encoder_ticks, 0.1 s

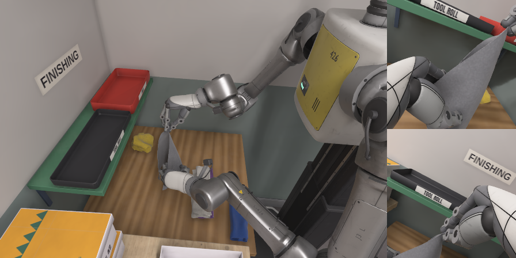R joints 23 15 -52 125 -19 -87 62, 551 -1 372, 37 19 -91, 92 0 38, 0, tips 17 45 135, 26 54 136, 6 51 135, -11 51 131. L joints 1 28 -40 114 17 -32 74, 518 49 221, 8 -83 -55, -100 -10 0, 27, tips 15 -30 134, 24 -73 135, 6 -73 135, -11 -73 131. Torso joints 938. Base. Camera 437 574 885, 3 -75 -66, -100 -8 4
2315,2214,1451,3468,1829,1059,2750,0,17,45,135,26,54,136,6,51,135,-11,51,131,2062,2361,1598,3346,2237,1680,2892,27,15,-30,134,24,-73,135,6,-73,135,-11,-73,131,938,0,0,2048

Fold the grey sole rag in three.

2315,2214,1451,3468,1829,1059,2750,0,19,65,127,22,42,130,6,47,132,-11,51,131,2060,2367,1601,3330,2240,1688,2886,21,16,-32,134,24,-69,135,6,-69,135,-11,-69,131,938,0,0,2048
